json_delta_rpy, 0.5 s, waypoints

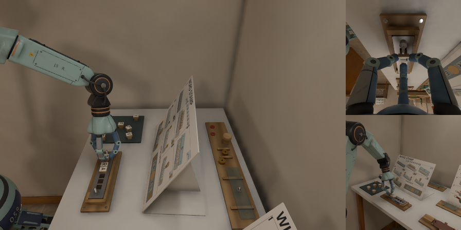R 406 10 63, -5 -35 -93, 79 -58 18, 19, tips 0 -20 147, 18 11 147, -10 6 144. Base. Camera 547 -558 618, 14 81 -58, 99 -17 1

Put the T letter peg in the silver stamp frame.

{"arm": {"position": {"x": -0.9, "y": 0.1, "z": -12.2}, "rotation": {"roll": 0.6, "pitch": -0.4, "yaw": 0.0}, "grip": 0.03, "thumb": {"thumb_x": 0.0, "thumb_y": 5.7, "thumb_z": -1.8}, "index": {"index_x": -4.6, "index_y": -7.5, "index_z": -3.1}, "middle": {"middle_x": 0.3, "middle_y": -0.1, "middle_z": -0.1}}}
